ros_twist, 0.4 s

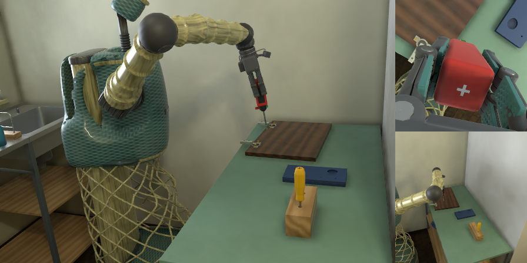R 625 -113 300, 24 3 -97, 9 -100 -1, 42. Base. Camera 719 -1739 702, -21 92 -32, 98 18 -9

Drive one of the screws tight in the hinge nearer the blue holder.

twist: {linear: {x: -0.067, y: 0.187, z: -0.140}, angular: {x: -0.07, y: 0.28, z: 0.09}}
gripper: {position: 0.032}
cmd_vel: {linear: {x: 0.000, y: 0.000}, angular: {z: 0.000}}
